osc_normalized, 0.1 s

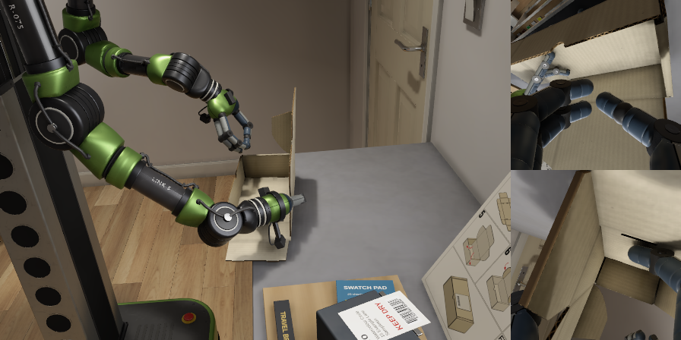R 493 -98 819, 34 81 -47, -90 14 -40, 67, tips 0 -20 147, 12 38 146, -12 90 139. L 400 55 909, 40 -43 -81, 63 77 -10, 3, tips 0 9 142, 12 -11 144, -12 -11 144. Base. Camera 454 -1041 1423, -3 88 -47, 100 -2 -9

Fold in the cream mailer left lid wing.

[0.000, 0.000, 0.000, 0.000, 0.000, 0.000, -0.13, 0.000, 0.000, 0.000, 0.000, 0.000, 0.000, 0.000, 0.000, 0.000, 0.014, 0.000, -0.009, 0.075, -0.039, -0.083, 0.84, 0.000, 0.066, 0.038, 0.000, -0.050, 0.027, 0.000, -0.052, 0.027, 0.000, 0.000, 0.000]
